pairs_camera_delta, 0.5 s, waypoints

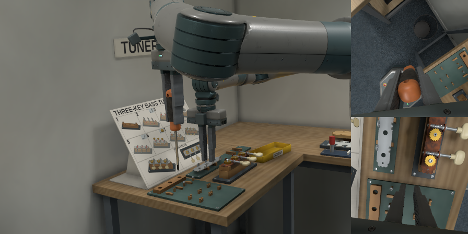R 111 137 1299, 6 98 19, 81 7 -58, 18. L -2 2 930, 7 98 19, -44 -14 89, 33. Base. Camera 475, -6 -98 -19

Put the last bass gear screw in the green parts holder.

R: position x=+67 y=-16 z=+27 rotation rx=-0.2 ry=+0.1 rz=-0.6 | L: position x=-1 y=+0 z=-1 rotation rx=-0.2 ry=+0.4 rz=+0.3 grip=-10 | base forward=+0 left=+0 turn_left=+0.0
